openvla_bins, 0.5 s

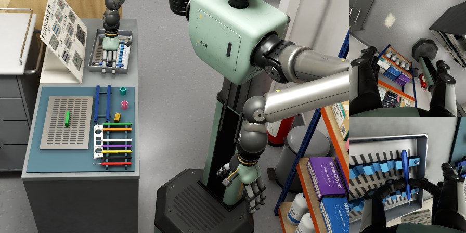R -306 -247 2211, -7 88 48, 0 48 -88, 4, tips 0 -13 129, 23 78 145, 0 9 130, -23 78 145. L 190 216 1374, -6 68 73, -67 -57 47, 126, tips 0 76 145, 23 -74 147, 0 -74 147, -23 -74 147. Base. Camera 1487, 6 -68 -73

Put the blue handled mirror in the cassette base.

128 128 128 128 128 128 13 128 124 130 128 128 128 128 134 131 128 128 128 128 128 128 128 128 128 255 128 128 128 128 128 128 128 128 128 128 128 128 128 128 128
